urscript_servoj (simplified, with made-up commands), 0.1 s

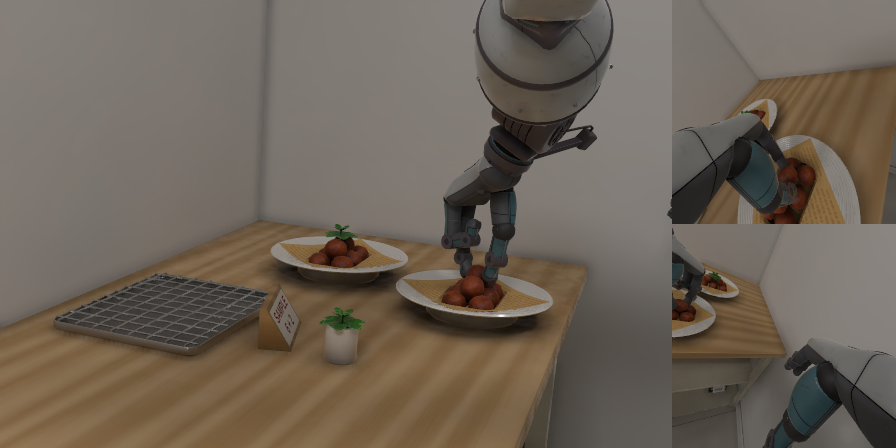R joints 34 -23 -32 136 -37 -115 4, 505 63 141, 0 0 -100, 100 0 0, 119, tips 21 -14 152, 30 130 154, 6 130 155. L joints -24 109 26 120 54 -44 68, 630 405 64, -8 0 -100, -99 -7 8, 14, tips 22 -32 153, 23 -79 155, 9 -54 86. Torso joints 453. Base. Camera -319 1208 384, 84 -50 -22, -50 -86 6
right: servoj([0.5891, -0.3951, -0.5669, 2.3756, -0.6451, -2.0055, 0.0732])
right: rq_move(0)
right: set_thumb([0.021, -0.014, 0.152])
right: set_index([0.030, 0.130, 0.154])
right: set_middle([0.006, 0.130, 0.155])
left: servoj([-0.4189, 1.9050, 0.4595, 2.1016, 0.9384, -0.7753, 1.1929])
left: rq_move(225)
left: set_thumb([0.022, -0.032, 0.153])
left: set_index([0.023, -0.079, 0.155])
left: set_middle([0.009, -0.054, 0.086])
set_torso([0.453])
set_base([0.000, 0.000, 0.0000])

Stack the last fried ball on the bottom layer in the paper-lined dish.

left: servoj([-0.4254, 1.9063, 0.4602, 2.0996, 0.9299, -0.7712, 1.1999])
left: rq_move(254)
left: set_thumb([0.022, -0.036, 0.152])
left: set_index([0.024, -0.075, 0.154])
left: set_middle([0.009, -0.054, 0.085])
set_base([0.000, 0.000, 0.0001])
